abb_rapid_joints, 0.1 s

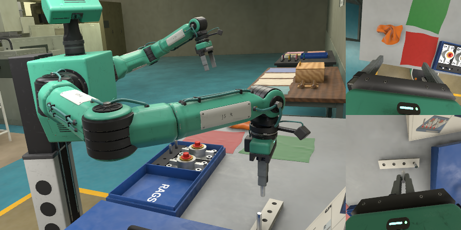R joints 86 53 -86 84 88 -91 52, 657 -391 134, -1 1 -100, -37 -93 0, 11. L joints 100 69 -75 105 -85 98 -162, 562 403 331, 24 -9 -97, -33 -94 0, 110. Torso joints 678. Base. Camera 508 -1120 526, -9 96 -27, 99 8 -7
T_ROB_R: MoveAbsJ [85.9,53.5,-85.7,83.5,87.9,-90.8,51.8], vmax, fine, tool0;
T_ROB_R: g_MoveTo 10.9;
T_ROB_L: MoveAbsJ [99.8,69.1,-74.8,105.0,-84.6,98.2,-162.4], vmax, fine, tool0;
T_ROB_L: g_MoveTo 110.0;
Set_torso [677.6];
Set_base [0.0,0.0,0.0];

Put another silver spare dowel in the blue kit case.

T_ROB_R: MoveAbsJ [86.4,54.2,-84.7,89.6,88.5,-92.4,57.2], vmax, fine, tool0;
T_ROB_R: g_MoveTo 0.0;
